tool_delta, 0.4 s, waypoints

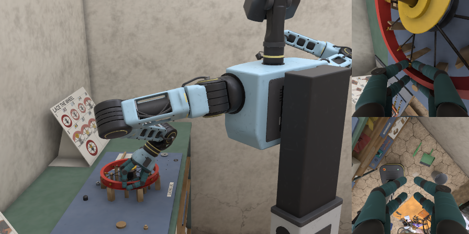R 402 350 1558, 0 100 0, 80 0 59, 13, tips 19 -14 131, 19 15 131, -19 15 131, -19 -14 131. L -183 598 1154, -61 76 -23, 75 65 15, 4, tips 18 10 129, 19 -11 130, -19 -8 130, -19 8 130. Base. Camera 683, -1 30 95, 100 2 0

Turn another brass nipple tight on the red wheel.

R500500500t500501500i500500500m500499500 L500497486500500500503t500501500i500498502m500498500r500502500 B500500500
